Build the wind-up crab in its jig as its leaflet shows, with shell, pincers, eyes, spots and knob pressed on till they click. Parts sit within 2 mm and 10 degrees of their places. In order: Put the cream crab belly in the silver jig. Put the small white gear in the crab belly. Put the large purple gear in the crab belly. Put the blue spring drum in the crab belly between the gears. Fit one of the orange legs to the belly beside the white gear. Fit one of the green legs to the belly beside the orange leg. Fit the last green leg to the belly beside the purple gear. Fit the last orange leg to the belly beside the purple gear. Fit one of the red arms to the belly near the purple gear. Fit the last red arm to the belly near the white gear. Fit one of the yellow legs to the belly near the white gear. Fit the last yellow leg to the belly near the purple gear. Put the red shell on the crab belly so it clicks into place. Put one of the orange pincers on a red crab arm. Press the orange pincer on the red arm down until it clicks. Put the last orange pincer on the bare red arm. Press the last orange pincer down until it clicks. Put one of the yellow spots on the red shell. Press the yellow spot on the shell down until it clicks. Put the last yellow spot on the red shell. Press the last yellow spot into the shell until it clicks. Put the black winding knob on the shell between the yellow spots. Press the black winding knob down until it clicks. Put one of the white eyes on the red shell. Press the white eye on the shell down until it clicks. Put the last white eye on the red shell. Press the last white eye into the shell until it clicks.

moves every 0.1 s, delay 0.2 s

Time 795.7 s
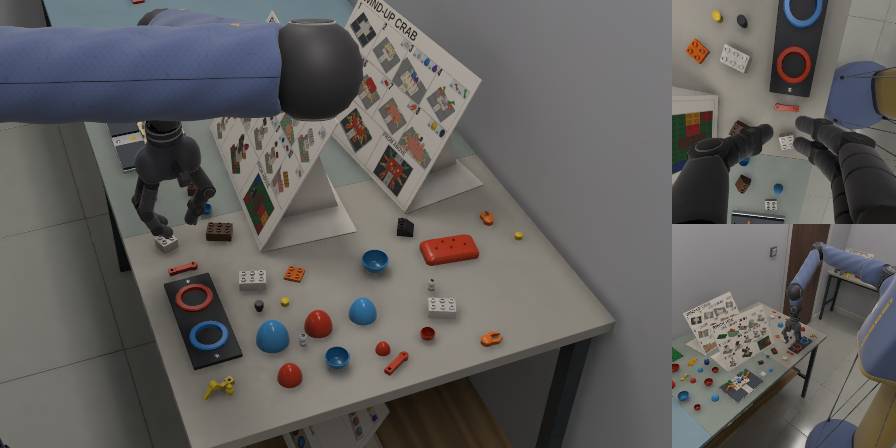C542 R431779557500600500407500462027t500475676i515524678m485523678e492652479

R503500494500534500500
R502502495500534500500
R501504494500535500500
R500505495500535500500e501507489
R499506496500535500500e500506493
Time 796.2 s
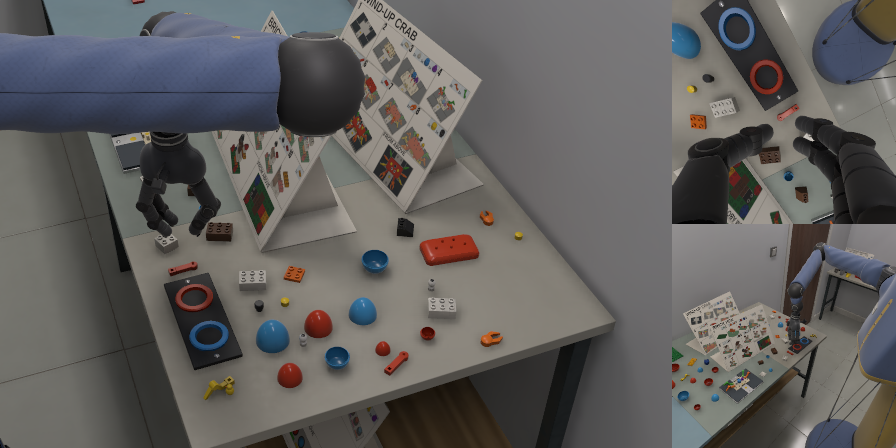C542 R434779554500600500404500529027t500475676i515524678m485523678e493653474

R499506498500535500500e499507496
R498507500500534500500e500508496
R497508501500534500500
R496508502501533499500
R495509503501528499500
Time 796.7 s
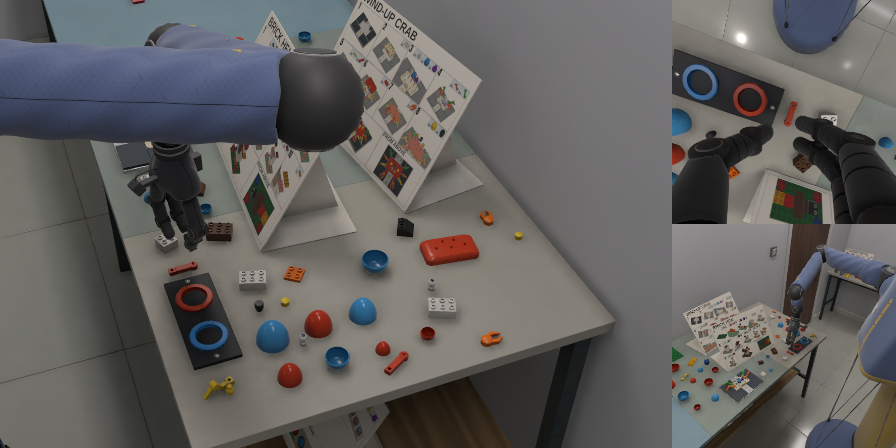C542 R434783552500600500450500586027t500475676i515524678m485523678e493658472

R494510504500523500500
R494509505500516500500e500507504
R495507504500509500500e500504503
R497504502500504500500
R497502501
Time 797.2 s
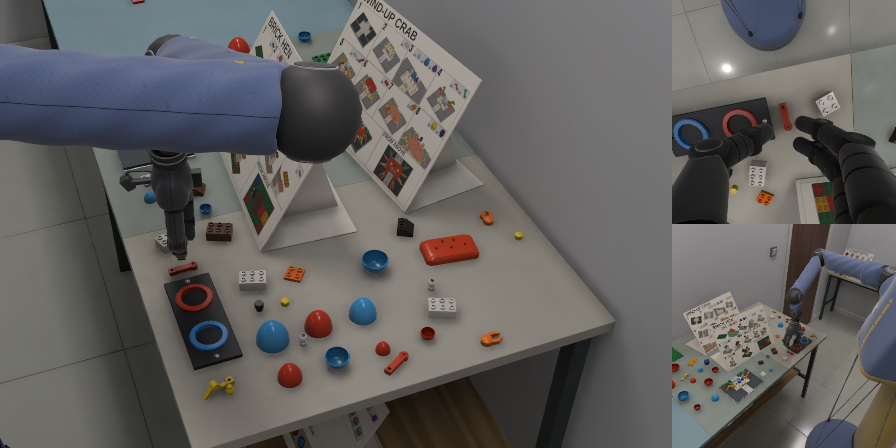C542 R432788554500600500490500599027t500475676i515524678m485523678e492663475

hold
hold
hold
R499497500t500492500i500509500m500509500
R499495500t500488500i500512500m500512500
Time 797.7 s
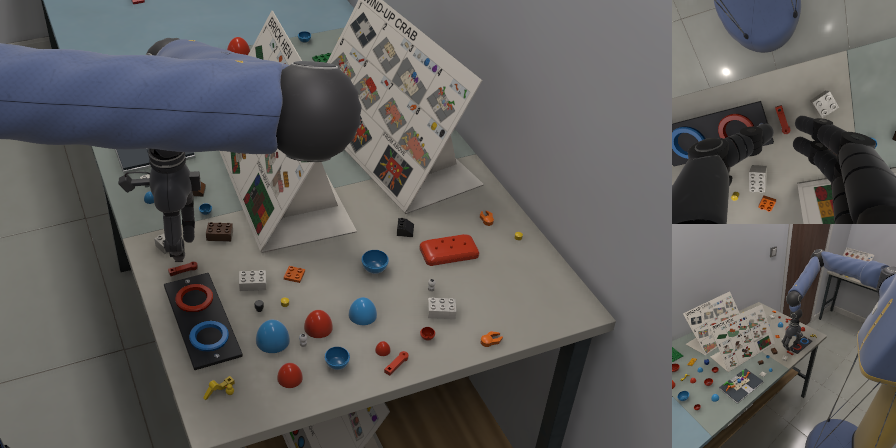C542 R431790555500600500493500600027t500475676i515524678m485523678e492664476

R498492500500498500500
R498488500500494500500
R497485499501488501500
R495484499501483502500m500501500
R493487499501477503500e502492488
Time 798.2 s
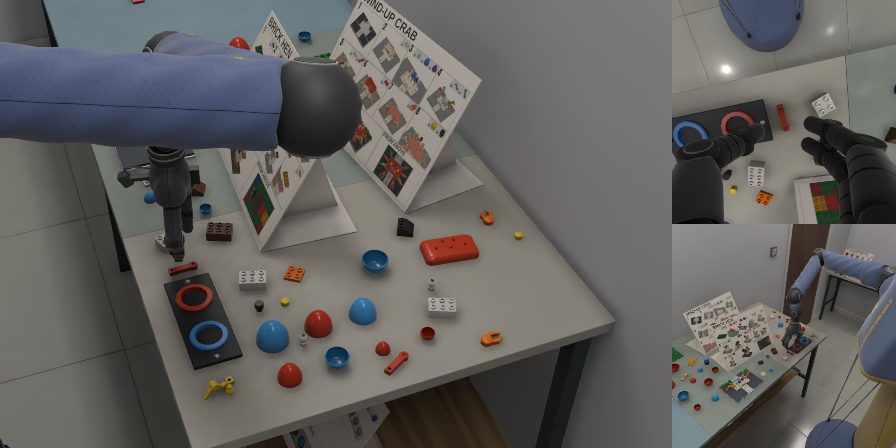C542 R431786555499600500486500599050t500463676i515535678m485535678e492662476

R491491499501473504500e501493491
R490495498501471505500e500497492
R490498498500469505500e500501496
R490502498500469505500e500500500
R491506498499469505500
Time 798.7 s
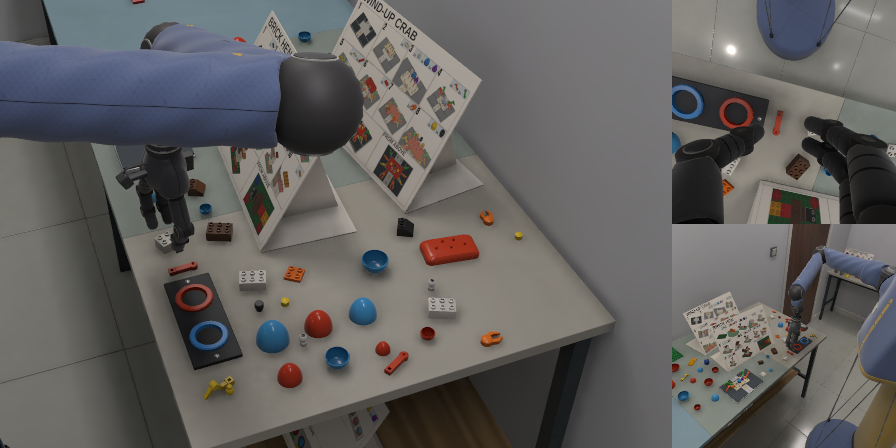C542 R427782554491600500436494577050t500463676i515536678m485535678e493658472

R494508499499469504500
R495510499498469504500
R496511499498470504500
R497512501498471504500e498501522
R498513501497474503500e498502523
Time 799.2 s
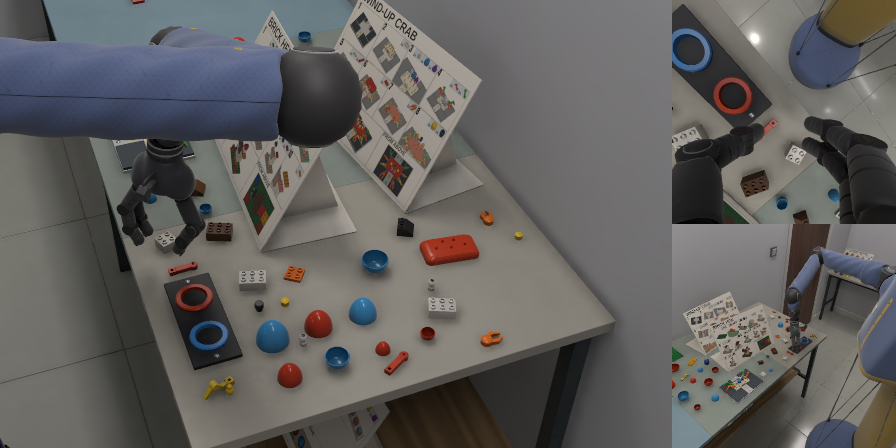C542 R424786553485599491406489533050t500463676i515536678m485535678e492659478

R498512501497479502500e497505522
R498511500499486501500
R498509499499491500500
R499505499
R499502501
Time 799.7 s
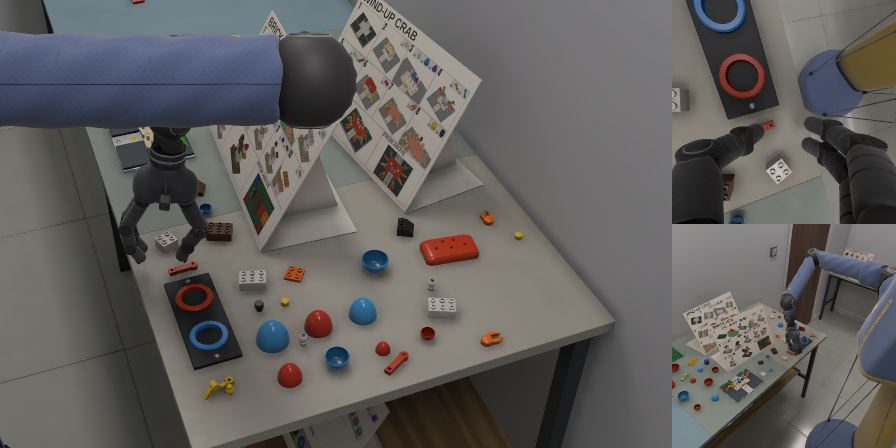C542 R423794553486597482402484493050t500463676i515536678m485535678e491662490

hold
R499499500
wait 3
R496499500
R494500499
R491501499
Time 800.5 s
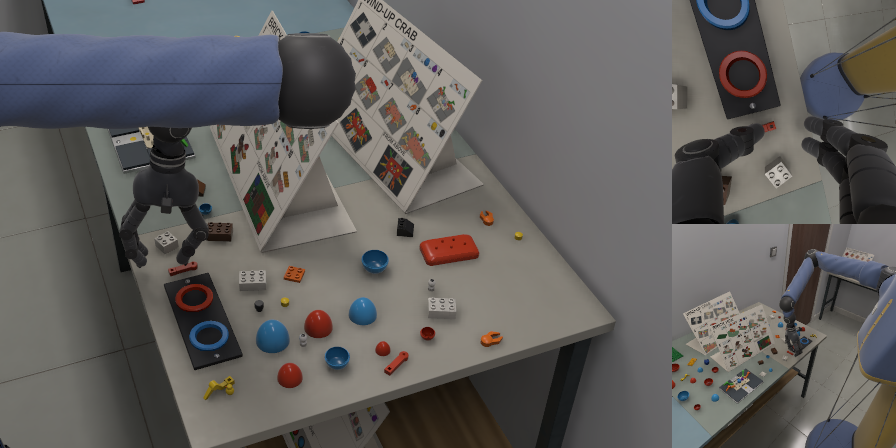C542 R424795553486597481401485492050t500463676i515536678m485535678e490663491

R489502498
R489504498
R490505499
R493505499
R497505499
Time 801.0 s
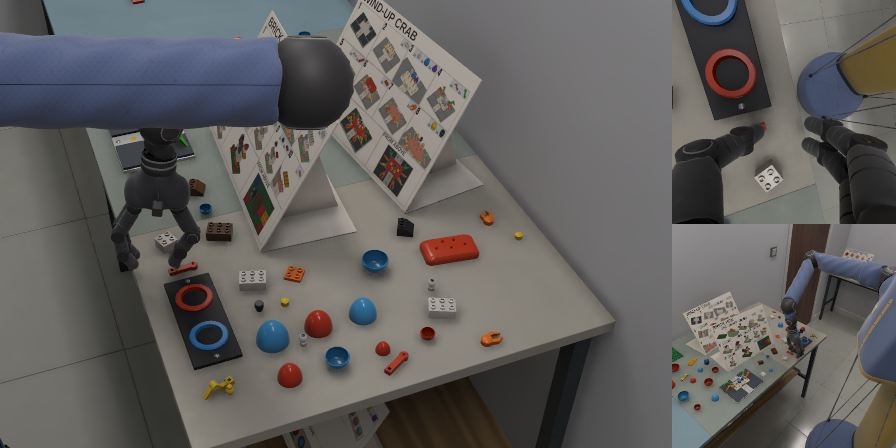C542 R419797552486597481401485492050t500463676i515536678m485535678e490665493

R498504500
R498504500
Rt500499501
R499504500
R501503500t500498502
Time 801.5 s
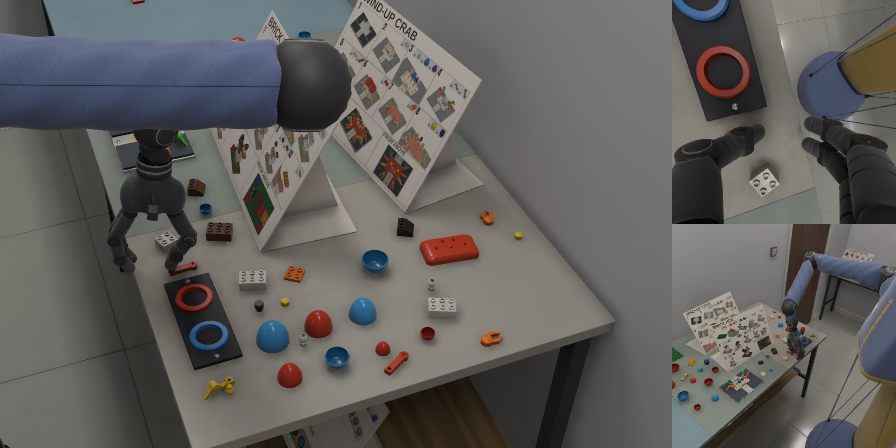C542 R418798552487597482401486493049t500464675i515536678m485535678e490666494

R503503501
R505503501t500496502
R507503502t500493503
R510503502t500491503
R511503502t500489503
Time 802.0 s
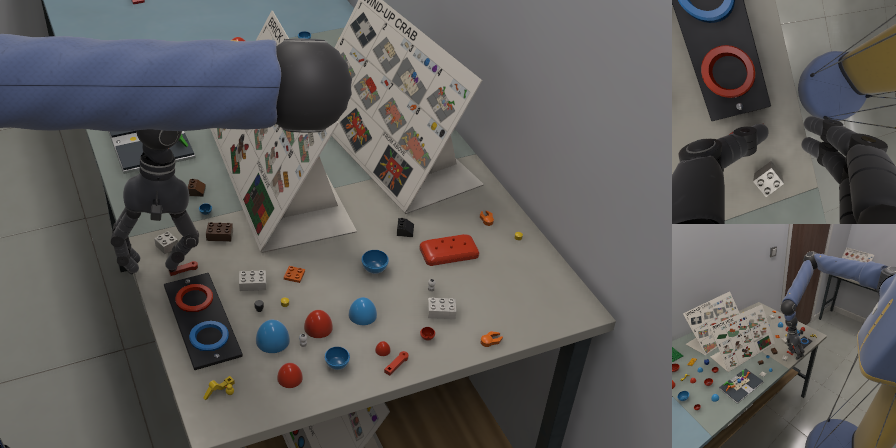C542 R420799552487597481401486493045t500469675i515536678m485535678e490666493

R512503501t500487503
R512503501t500486503e502498491
R511503501t500485503e501499494
R509503501t500485503e501499495
R507503501t500485503
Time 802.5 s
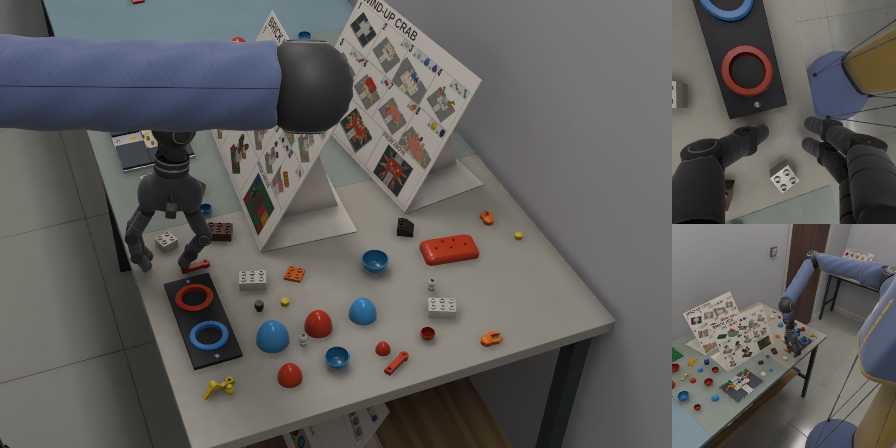C542 R426799553487597482401486492045t500468676i515536678m485535678e490664491

R505504501t500485502
R503504500t500485502
R502504499
R501503499500500502500
R500501499
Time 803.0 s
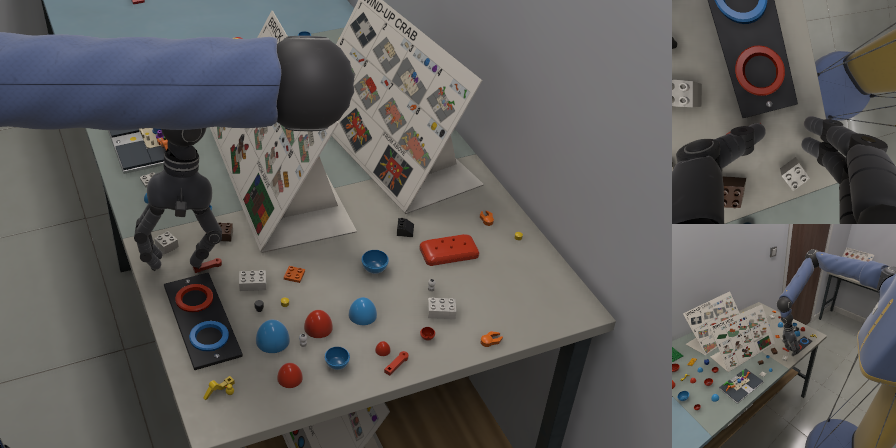C542 R430798554487597482401486492050t500463676i515536678m485535678e491663490

R500497499
R500493500t500492501
R501488500t500497500
R503484500t500507499
R507484500t500510499
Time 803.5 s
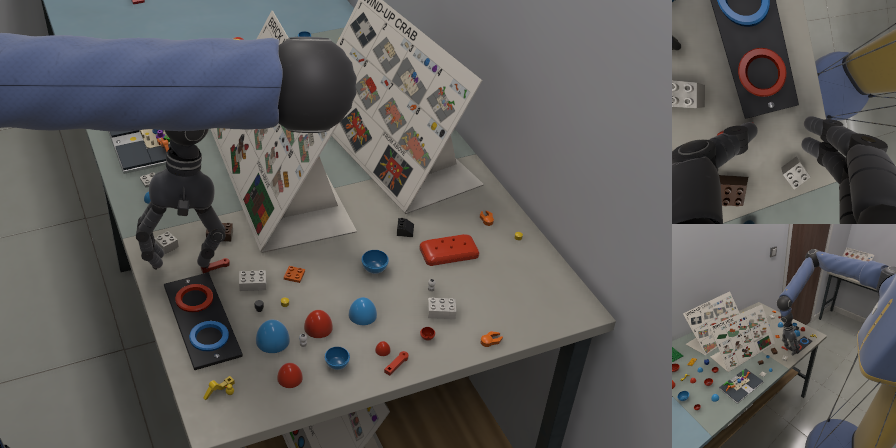C542 R430796554486597482402484492061t500452678i515536678m485535678e491661488

R511486501t500509499
R512490501t500505499
R509494501
R505497501
hold
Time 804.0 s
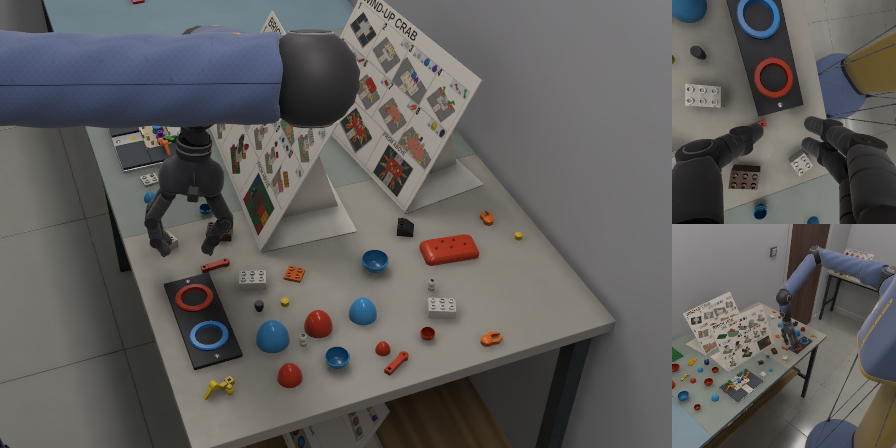C542 R436790554486597482402484492051t500462677i515536678m485535678e492657484

hold
hold
R498498499t500508500i500491500m500492500
R499496499t500512500i500487500m500488500
R501492499t500512500i500487500m500488500
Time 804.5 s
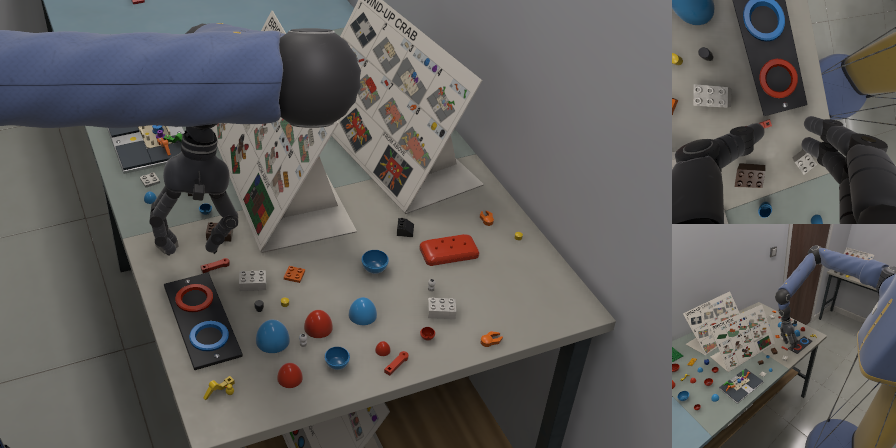C542 R437789555486597482402484492050t500463677i515535678m485535678e492657484

R503488498t500503499i500497499m500498499e501492493
R510484494500502499500t500511496i500491497m500491497e502488487
R518481490501503499500t500502500i500499500m500499500e503477479
R527479484502505499500t500510498i500492498m500492499e502473467
R536480481503508499500t500517494i500486495m500487496e501478455
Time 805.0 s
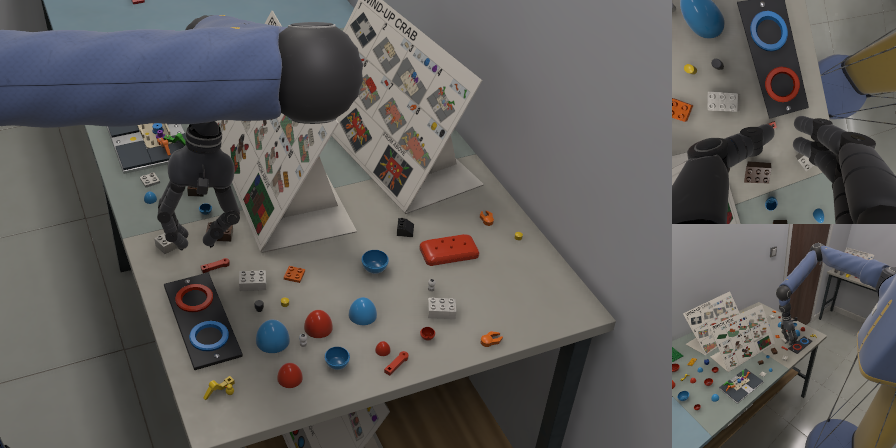C542 R442783552486598483401485495019t500479674i515520677m485521676e492650478

R543485475503511499500t500497501i500501501m500502501e499491444
R550488471503514497500t500503500i500497500m500497500e497496438
R553495468503516496500t500490504i500508503m500506503e494499441
R553501468502516496500t500495503e493506446
R554504468501516496500i500505502e492512451
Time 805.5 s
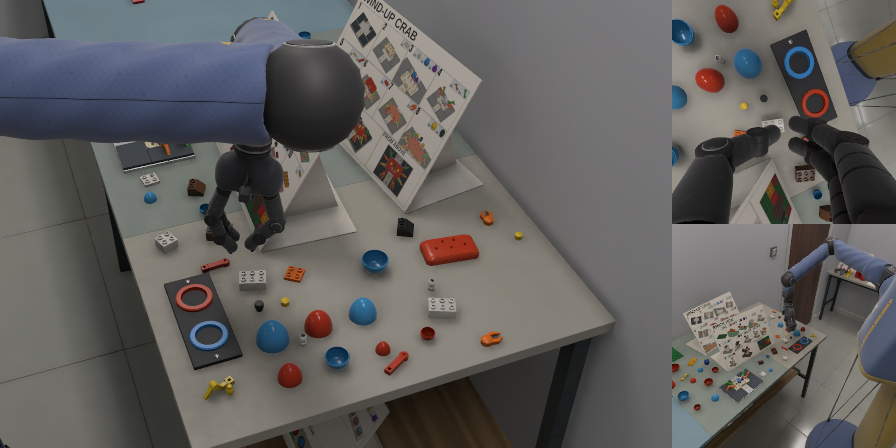C542 R465776539486599491402488513008t500485674i515515676m485516676e492644455

R553506466501516495500t500498501e490511458
R552508464501516495500e490506461
R553507465501516494500
R552509467501516494500
R550511468501515495500
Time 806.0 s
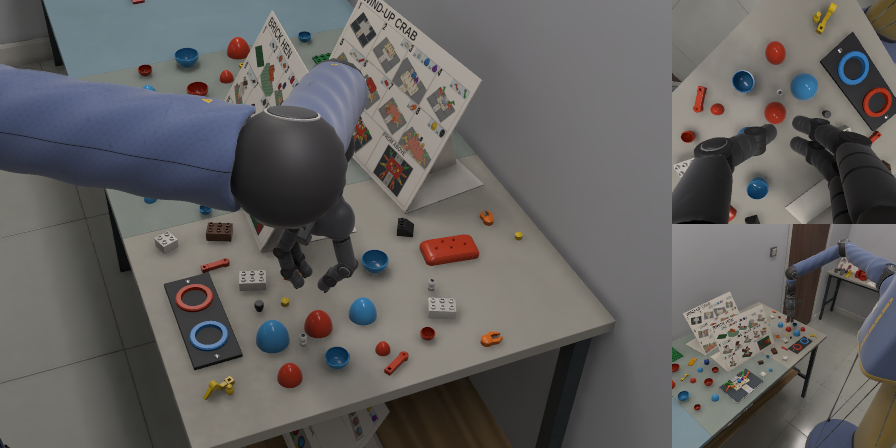C542 R496780520491600497410493543018t500479677i515520678m485519678e487647428

R546513472501513495500
R541515476501510496500
R532517481500507497500e501505500
R524517487500505497500e502503505
R515513493e503505506
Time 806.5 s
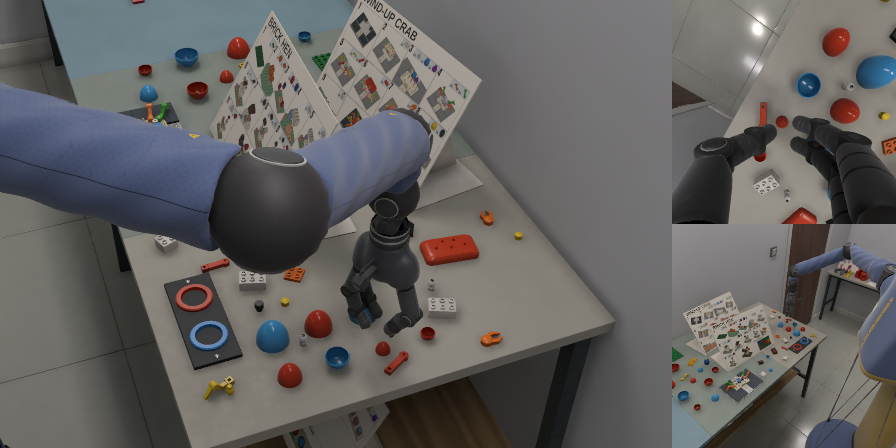C542 R522788504498600500423498564018t500479677i515520678m485519678e483651417

R507510495
R502506498
R500502499
hold
hold
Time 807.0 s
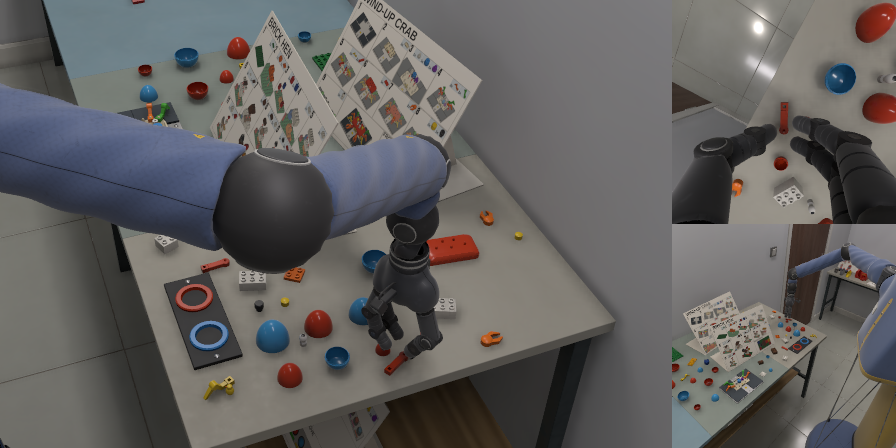C542 R529794501500600500425500566018t500479677i515520678m485519678e483653418

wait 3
R498498500
hold
hold
R498500501
R498503501
R498507501500499500500
R498510500500498500500
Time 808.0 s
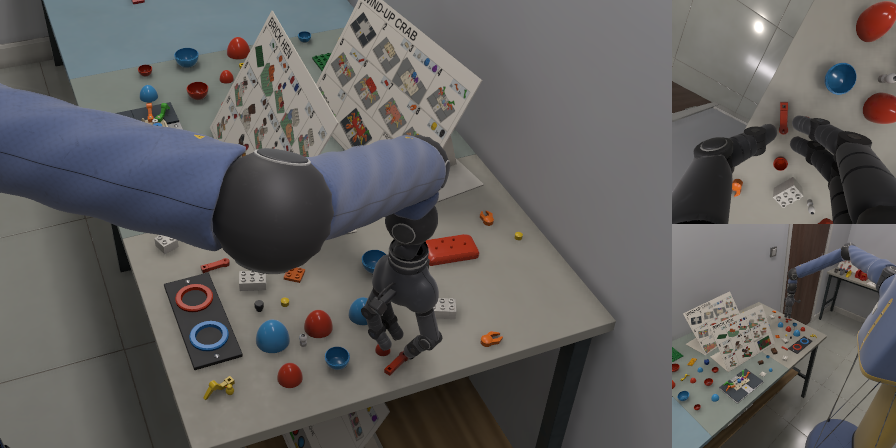C542 R529795501500600500425500566018t500479677i515520678m485519678e484653419

R498511500
R498510500500499499500
R499506501
R499502500
R499500500
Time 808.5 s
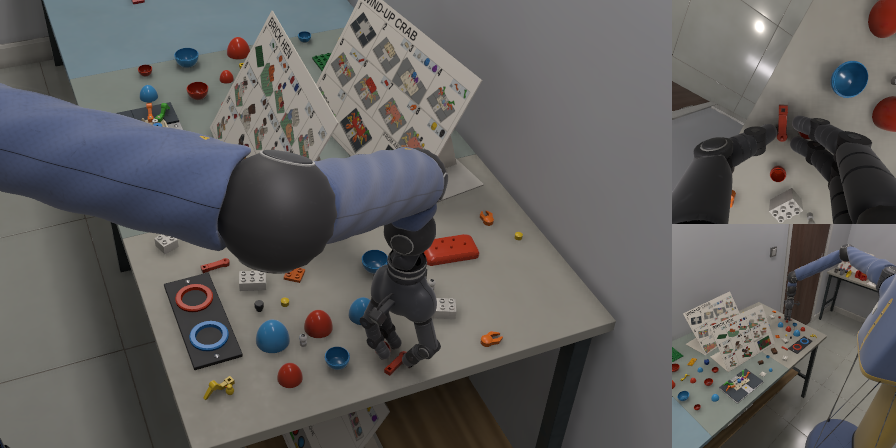C542 R529801501500600500423500564018t500479677i515520678m485519678e484655421

R498500500500500500500
hold
hold
Rt500505500i500495500m500496501
R499500499
Rt500505500i500495500m500496500
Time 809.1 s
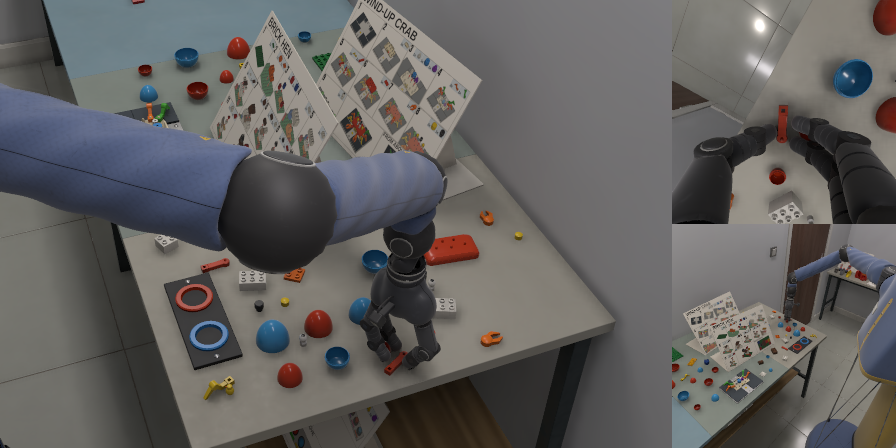C542 R529802501500600500423500564017t500479677i515519678m485518678e484655421

Rt500502499i500499499m500498499
Rt500502499i500499499m500498499
hold
hold
hold
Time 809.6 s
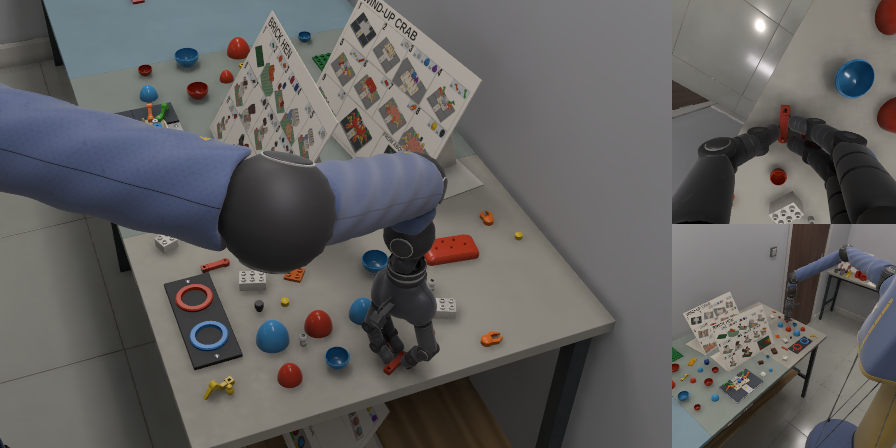C542 R529802501500600500423500564009t500483676i515515677m485515678e484655421

Ri500499500
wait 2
R499499500500503500500
R500499499500508500500
R502499499500514500500
R503499499500519500500
R504499499500524500500
R505499500500526500500e502503506
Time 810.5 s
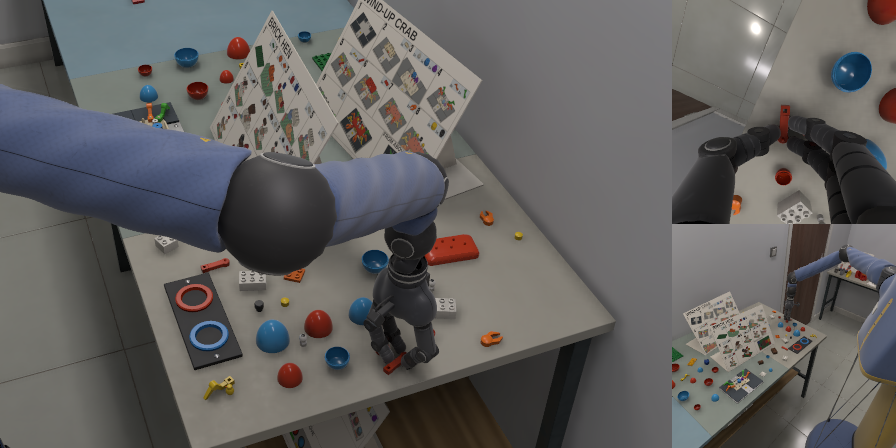C542 R529802501500600500432500573008t500484676i515514678m485515678e484656421

R505499500500524500500e502501506
R504499500500521500500
R502499499500516500500
R501499499500511499500
hold
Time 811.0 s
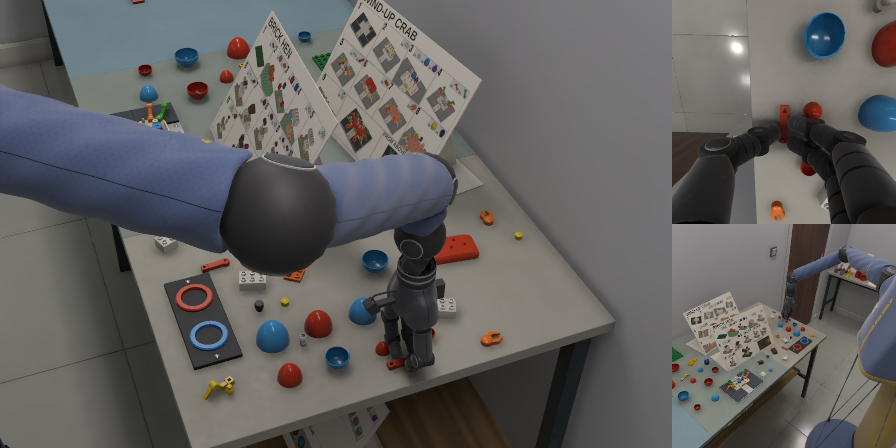C542 R533802500500600500470500595008t500484676i515514678m485515678e485657422

R499499500500501500500
hold
hold
Rt500501500m500499500
Rt500501500m500500501
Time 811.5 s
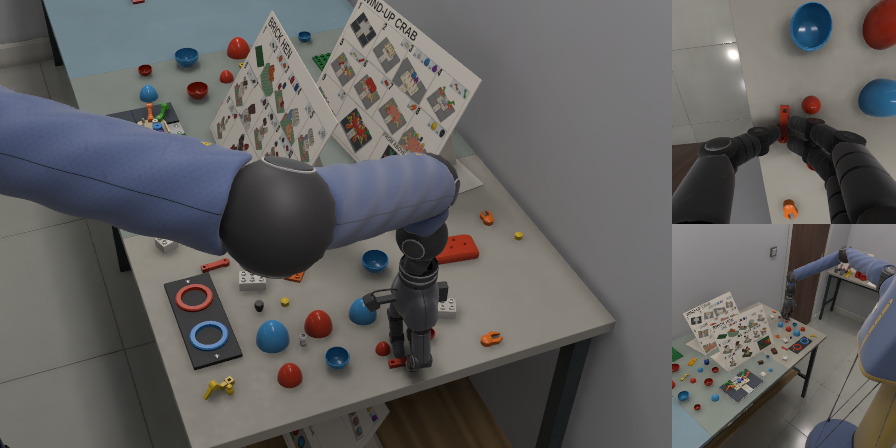C542 R533802500500600500479500598008t500484676i515514678m485515678e485658422

Rt500498500i500502500m500502500
Rt500497500i500503500m500503500
Rt500495500i500505500m500505500
hold
Rt500496500m500505500
Rt500497500
R499497499t500497500
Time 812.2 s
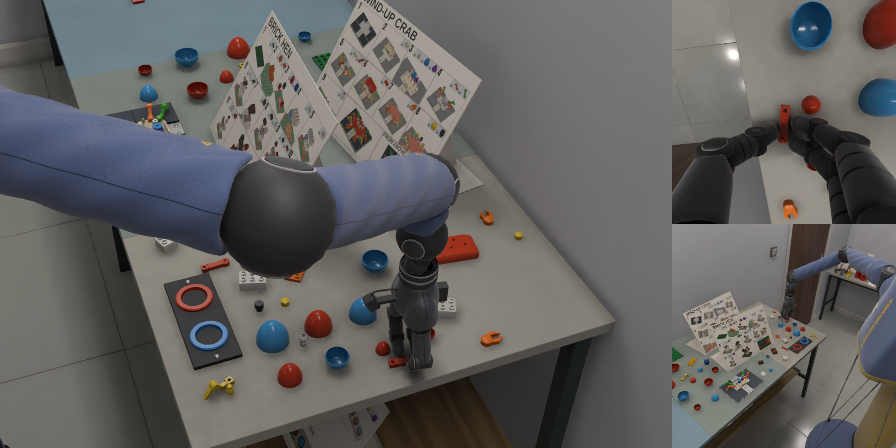C542 R533802500500600500479500598016t500480676i515519677m485518678e485658422

R499495499t500498501m500502501
R498490500t500500501m500500501
R498483500i500501500
R498478500m500499500
R498474500i500501501
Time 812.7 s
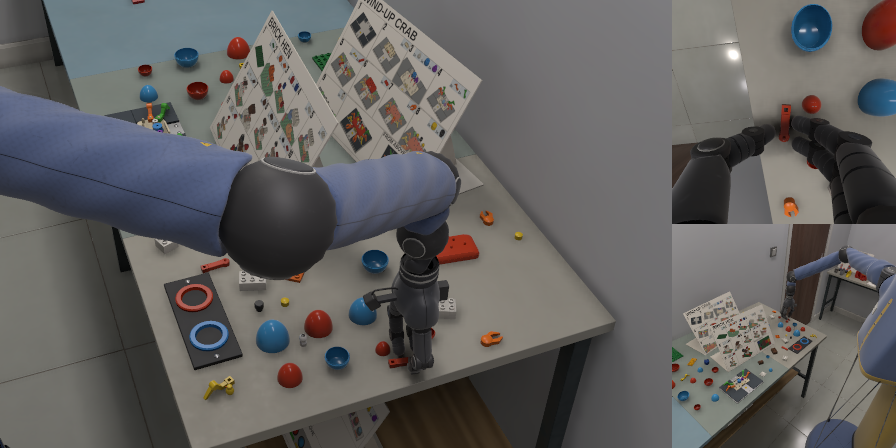C542 R533800500500600500479500598021t500477676i515519677m485522678e484657421

R499474500
R499478500i500501500
R499484501
R499490500
R499495500
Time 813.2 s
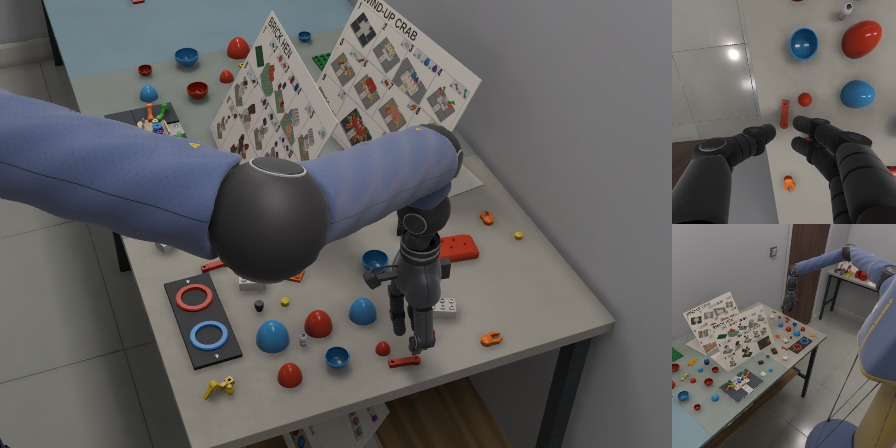C542 R533788500500600500479500598020t500478677i515520678m485521678e483654416

hold
hold
Rt500496501i500504501m500503501
Rt500480506i500520506m500520505
Rt500457506i500541506m500539505
Rt500442500i500558500m500557500
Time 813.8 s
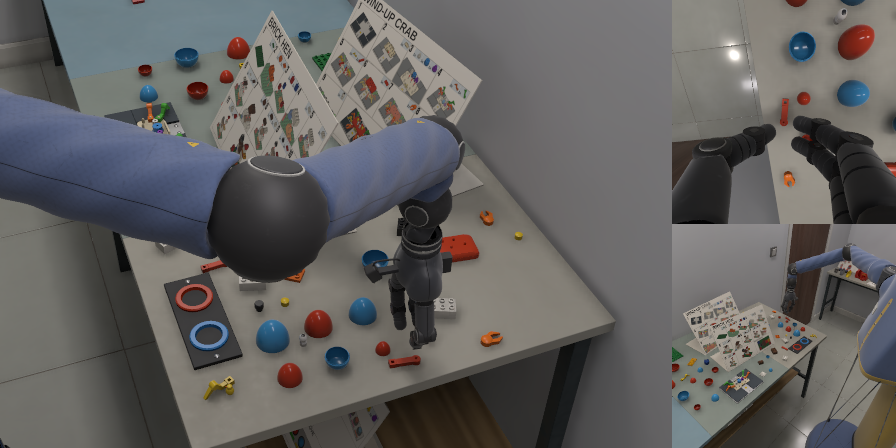C542 R533786500500600500479500598022t500477677i515522678m485521678e482653416

Rt500452494i500545495m500550494
Ri500529494m500531494
Rt500489496i500513496
hold
hold
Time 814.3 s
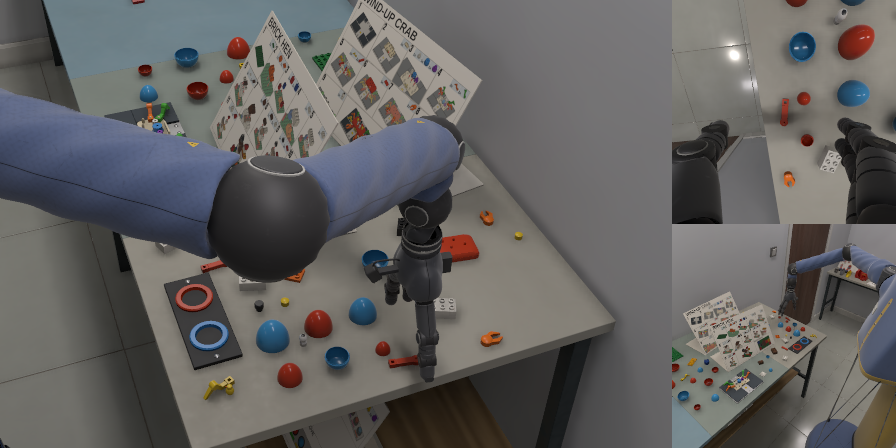C542 R533786500500600500479500598152t500410677i515587679m485588679e482653416

R498496500t500508500i500492500m500492500
R498494500t500512500i500488500m500488500
R499491500500498500500t500511499i500489499m500489499e501497502
R500487500500494500500t500509499i500490499m500490499e501494502
R501484500500488500500t500507500i500489500m500489500
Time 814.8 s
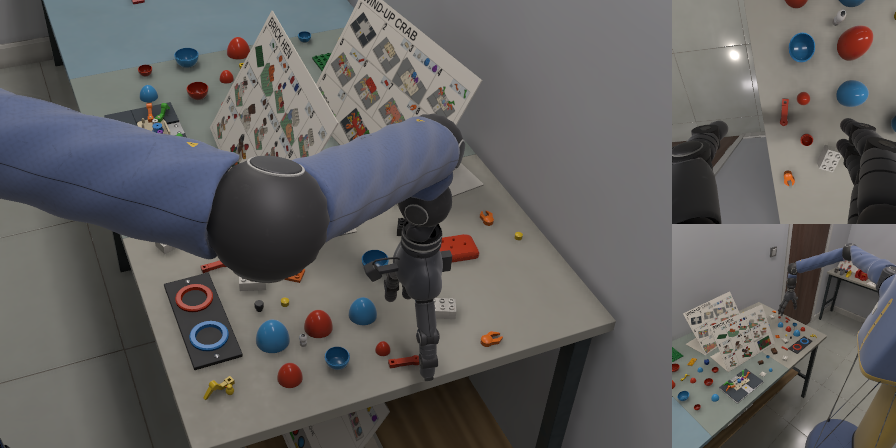C542 R533785500500600500479500598143t500416677i515582679m485582679e482653416

R502484500500482500500t500506500i500488500m500488500
R505486501500475500500t500506500i500488500m500488500
R507489500500470500500t500507500i500489500m500488500
R508494500500467500500t500507500i500488500m500488500
R508497500500466500500t500508500i500488500m500488500
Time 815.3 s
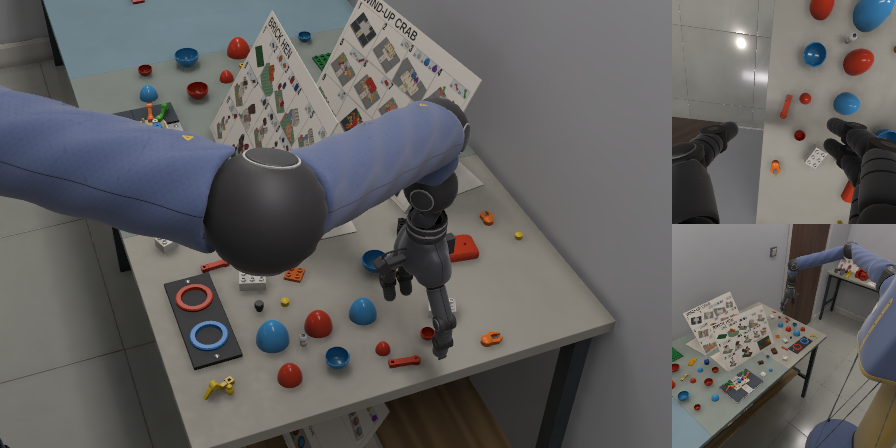C542 R535778500500600500452500588113t500429677i515564678m485564678e482650415

R507500501500465499500t500509500i500488498m500488498
R506503501500465499500t500509500i500488492m500488492
R503505501499465500500t500510500i500488487m500488487e505495513
R501507501500465500500t500510500i500488485m500488485e505494511
R500507501500465499500t500510497i500489490m500489490e503497506
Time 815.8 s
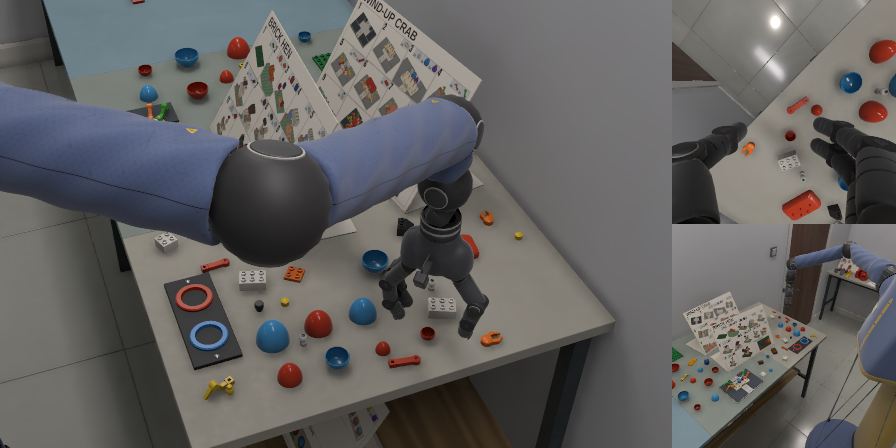C542 R540778500500600500408500539081t500441677i515545675m485545675e483649418

R497508499500465499500t500512489i500490495m500490495
R496508500500465500500t500512485i500491499m500491499
R495507500500465500500t500512486m500494500
R494507500500465500500t500509492i500495500m500495500
R493507500500465500500t500507497i500495500m500495500e501509501
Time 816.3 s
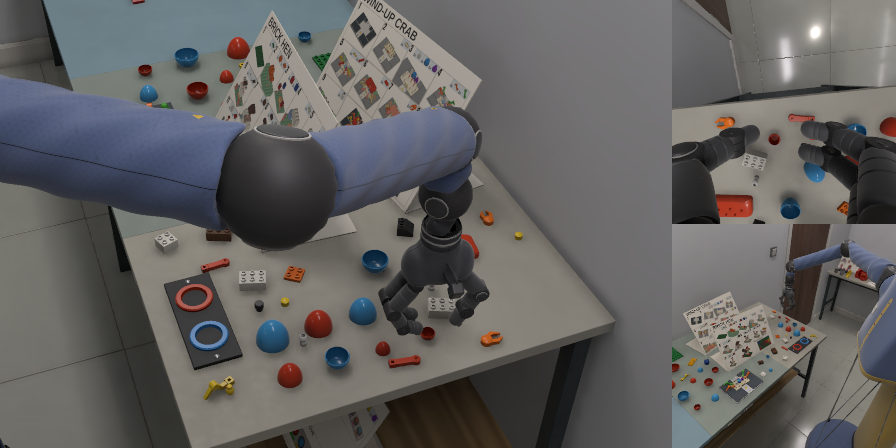C542 R540784501500600500406500466042t500462664i515526660m485526660e484647421

R492507500500466500500t500506500e501508501
R492507499501465500500t500505500m500497500e501502500
R492506500501465500500t500508500e501501502
R492507500500465499500e501509500
R493508499500466499500t500505500
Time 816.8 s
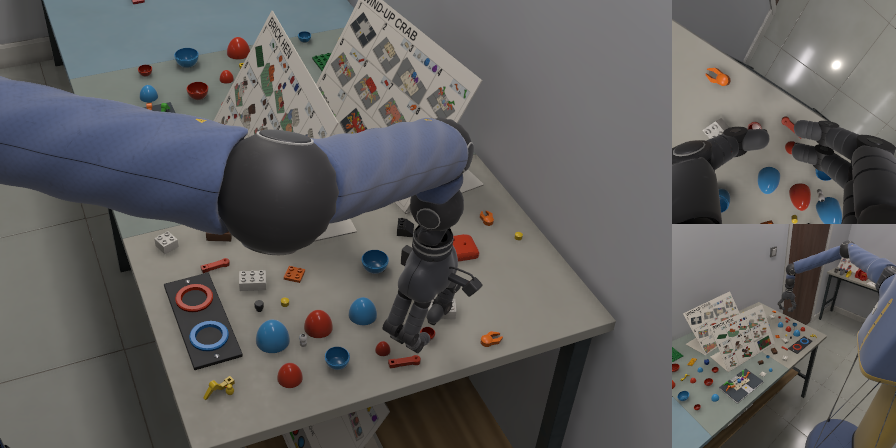C542 R537789500500600500449500414025t500473659i515520660m485520660e484649421

R495510499500467500500t500501499i500497499m500498499
R495511500500472500500t500501500i500499500m500500499
R495512500500477500500m500501500
R496510500500485500500i500501500m500501500
R497508499500492500500
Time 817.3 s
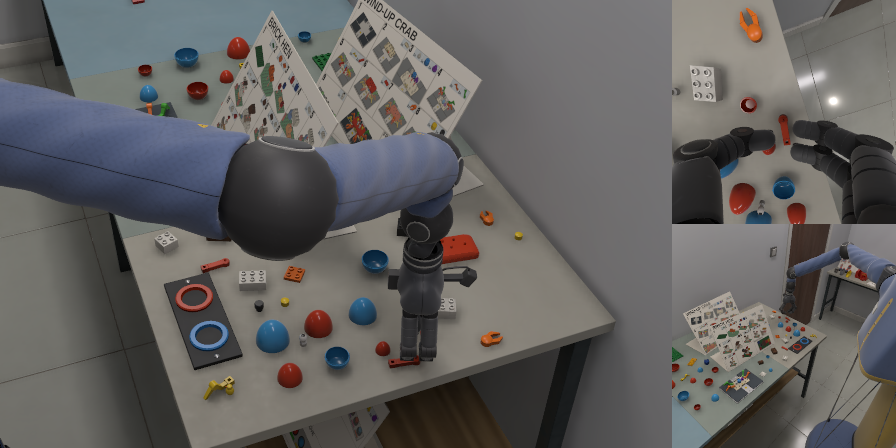C542 R534795500500600500503500400018t500478659i515519660m485519660e485651422

R498505499501496500500e500510500
R498502500e499511498
hold
hold
hold
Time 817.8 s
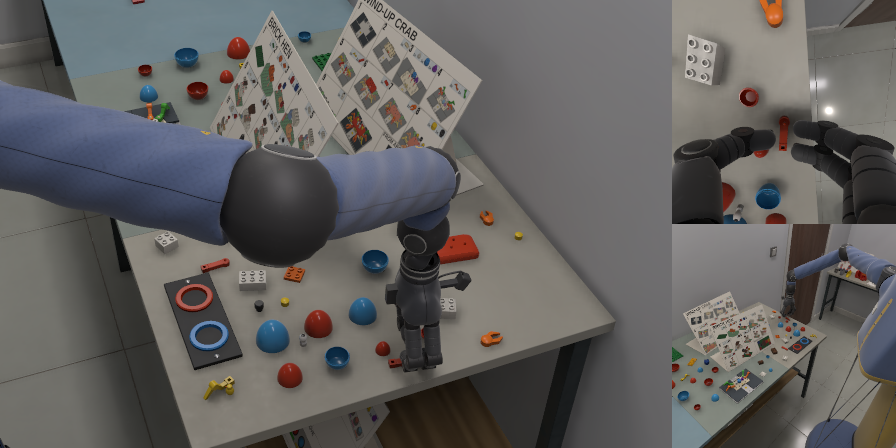C542 R533799500500600500520500402018t500479659i515520660m485520660e485654422

R499500500
R498502499
R498505498
R498508498500501500500
R498509499
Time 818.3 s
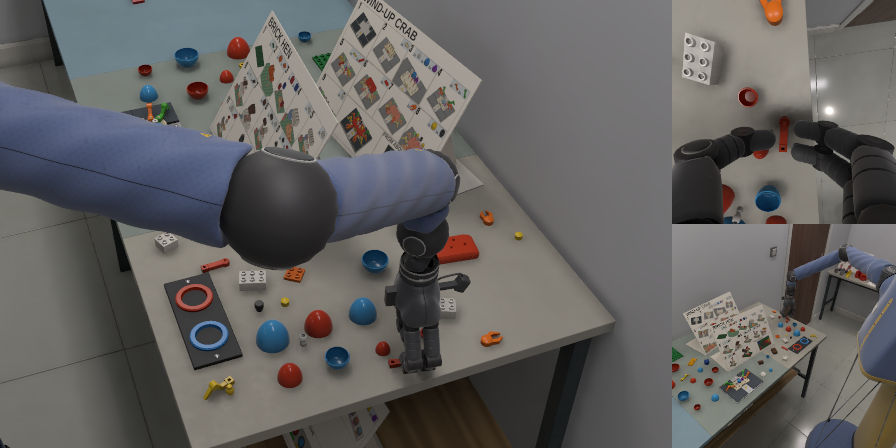C542 R533801500500600500519500402019t500479659i515520660m485520660e485655422

R498509499
R499507500
R499506500
R499504500
R498502500
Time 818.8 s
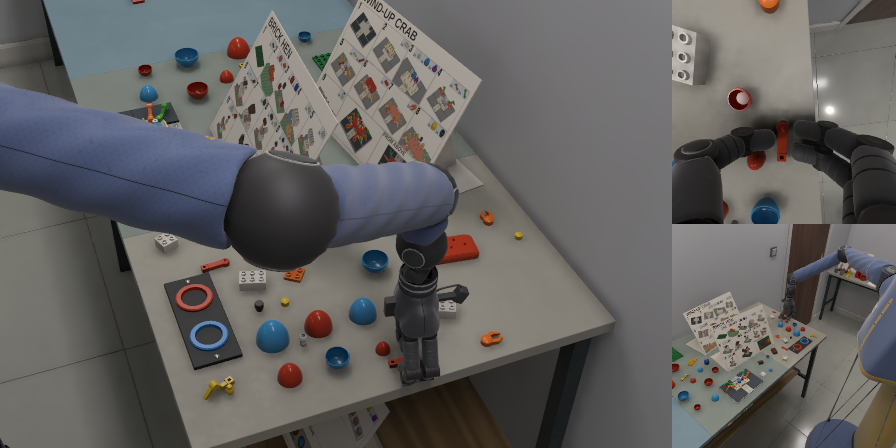C542 R533806500500600500518500402019t500479659i515520660m485520660e485657424

hold
hold
Rm500500501
Ri500500501
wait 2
R499500499t500505500i500495500m500495500
R499499499
Ri500495500m500495500
Rt500498500i500499500m500495500
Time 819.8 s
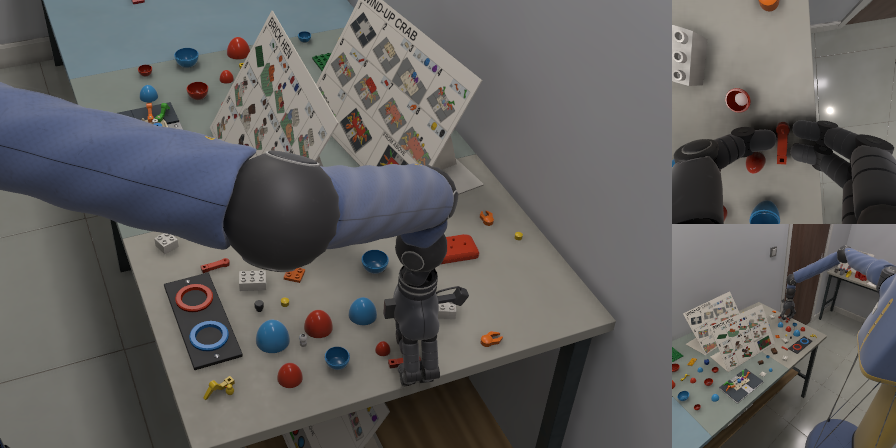C542 R533807499500600500518500402013t500482658i515517660m485517660e485658424

Rt500499500m500500499
Rt500502498i500499499m500500499
hold
Rt500503499i500498500m500499500
hold
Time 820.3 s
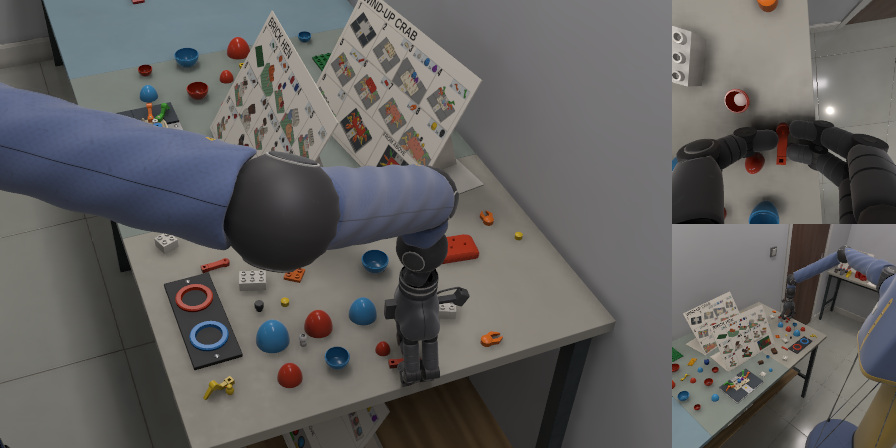C542 R533807499500600500518500402010t500482658i515515659m485515659e485658424

hold
Rm500498500
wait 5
R498498500
R498497500
R499496500
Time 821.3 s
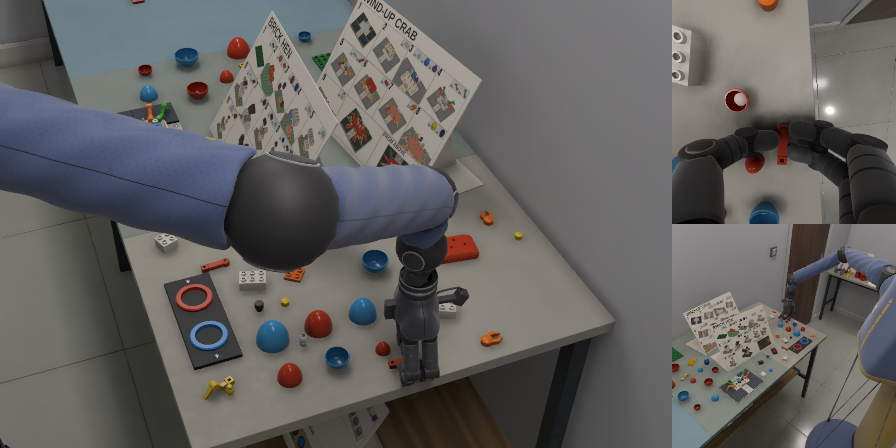C542 R533807499500600500519500402009t500483658i515515660m485514660e485658424

R499494500
R499492500
R498491500t500503499i500497499m500498499
R497488501
R496483502
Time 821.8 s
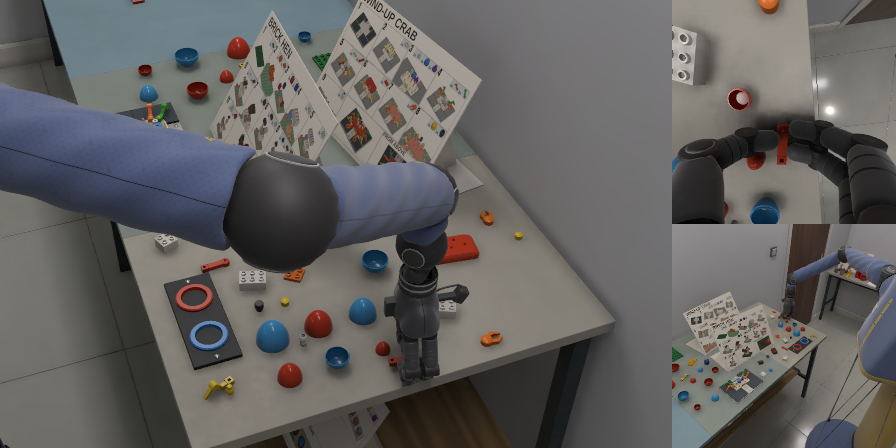C542 R533805500500600500519500402009t500483658i515515660m485514660e485657423

R491477507499502500500
R484472513500504500500
R476467519500507500500
R469465524499510500500e501490503
R462466531499515500500e504490510
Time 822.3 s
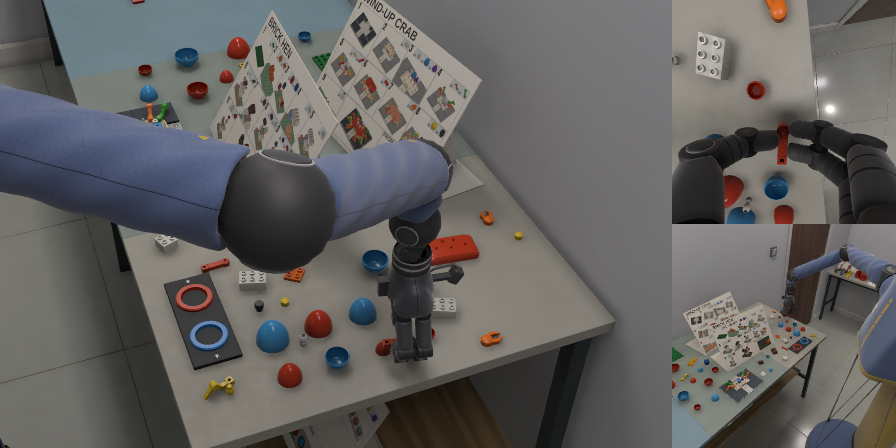C542 R529795503500600500515500401009t500483658i515515660m485514660e484654420

R457469536500519500500e504493512
R454473538500522501500e506494518
R452477538500525501500
R450481540500526501500
R448486541501526501500
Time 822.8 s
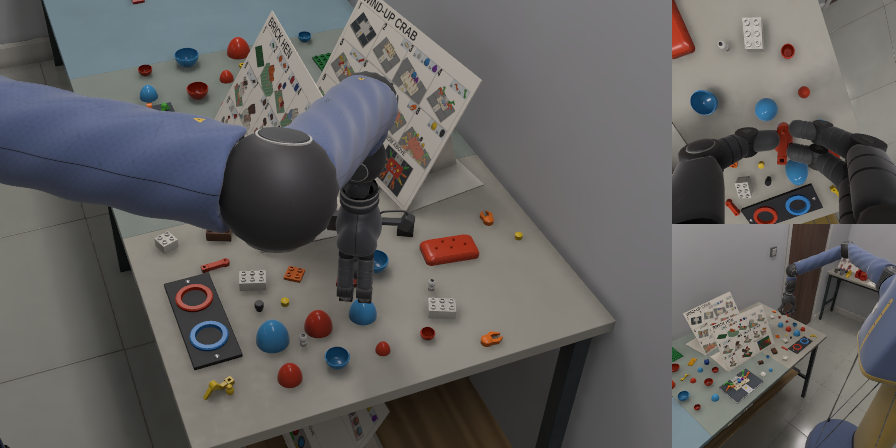C542 R506777522501600500479501402009t500483658i515515660m485514660e486648426

R449491541501526501500e509499534
R449495542501527501500e509499542
R450497543500527501500
R450499545500527502500
R452500545501526501500e506507551
